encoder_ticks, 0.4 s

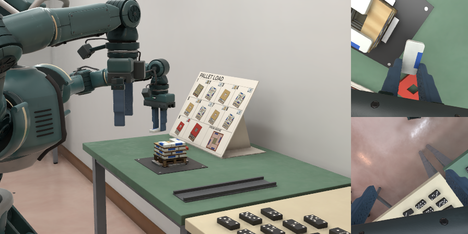R joints 147 50 -115 111 -51 98 -124, 353 -221 273, 0 0 -100, 0 100 0, 110. L joints 81 87 -70 105 -88 101 -112, 373 467 106, 0 1 -100, -77 64 0, 25. Torso joints 301. Base. Camera 508 -1239 456, -5 98 -18, 100 5 0
3717,2620,739,3313,1468,3159,633,110,2973,3036,1250,3237,1047,3196,773,25,301,0,0,2048

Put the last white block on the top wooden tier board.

3719,2620,736,3314,1469,3158,632,110,3058,2933,1161,3276,1058,3190,690,16,300,0,0,2048
